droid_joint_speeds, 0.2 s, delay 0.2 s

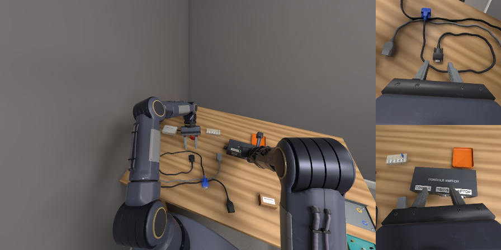R joints -44 59 -34 98 -47 -9 55, 600 3 87, 63 23 -74, 34 -94 0, 55. L joints 23 58 14 63 -17 89 -149, 488 285 59, -48 -32 -82, -56 83 0, 47. Torso joints 517. Camera 44 43 734, 61 36 -70, 51 -86 0

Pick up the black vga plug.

[0.00, 0.00, 0.00, 0.00, 0.00, 0.00, 0.00, 0.50, 0.04, 0.04, -0.02, 0.26, -0.02, -0.34, 0.07, 0.57, 0.000]
